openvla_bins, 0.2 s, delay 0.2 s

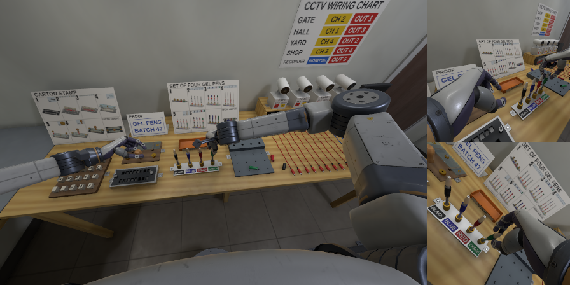R -5 33 663, 1 66 75, -37 -69 62, 17, tips 15 30 124, 24 62 125, 7 62 125, -10 40 65, -21 39 60. L -305 38 606, 72 36 59, -13 91 -40, 10, tips 15 -29 124, 15 -64 125, 7 -44 74, -10 -40 66, -21 -39 60. Base. Head -7 49. Camera 655, 0 -66 -75

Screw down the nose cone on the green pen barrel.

128 128 128 128 101 97 46 128 128 128 128 128 128 128 128 128 128 128 128 128 128 128 128 128 128 128 128 128 27 128 128 128 128 128 128 128 128 128 128 128 128 128 128 128 128 128 128 128 128
